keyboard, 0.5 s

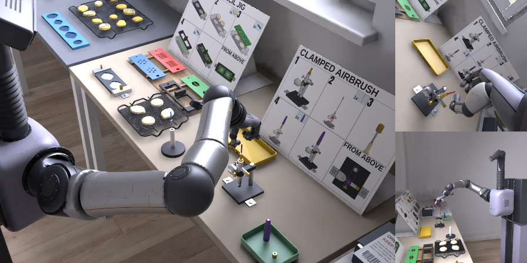R 107 802 1005, 0 100 0, 77 0 64, 10, tips 14 24 91, 15 56 92, 5 36 62, -8 34 55. Base. Camera 972, -1 61 80, 100 1 0

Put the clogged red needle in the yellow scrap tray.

> f22 x5 thumb 0 1 0 index 0 -2 -1 ring 0 0 -1
